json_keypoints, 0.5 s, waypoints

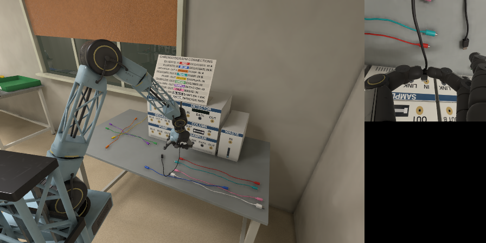R 609 -355 111, 38 0 -92, 10 99 4, 7, tips 0 -17 158, 30 98 175, 0 13 161, -30 95 176. Base. Camera -340 -492 774, 88 13 -45, 16 -99 4
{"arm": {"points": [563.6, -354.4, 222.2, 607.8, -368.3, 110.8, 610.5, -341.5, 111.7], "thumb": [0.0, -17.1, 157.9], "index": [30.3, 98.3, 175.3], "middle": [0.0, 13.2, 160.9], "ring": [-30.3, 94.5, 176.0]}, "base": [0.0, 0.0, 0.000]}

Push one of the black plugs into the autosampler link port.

{"arm": {"points": [635.8, -399.3, 163.6, 680.5, -411.9, 52.5, 682.9, -392.1, 53.0], "thumb": [0.0, -1.7, 147.7], "index": [30.3, 98.4, 175.4], "middle": [0.0, -12.3, 143.5], "ring": [-30.3, 94.1, 175.9]}, "base": [-0.1, 0.0, 0.000]}
